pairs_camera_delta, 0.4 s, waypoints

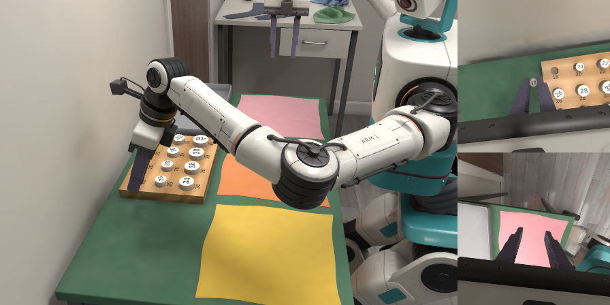R 165 -300 1309, -2 88 48, 99 7 -10, 50. L -195 61 903, -34 76 55, 13 -54 83, 17. Base. Camera 1468, 0 -83 -55

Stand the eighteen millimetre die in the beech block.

R: position x=+0 y=+0 z=+0 rotation rx=-0.1 ry=+0.0 rz=+0.0 | L: position x=-13 y=-26 z=+49 rotation rx=+0.2 ry=-0.2 rz=+0.3 grip=-5 | base forward=+0 left=+0 turn_left=+0.0
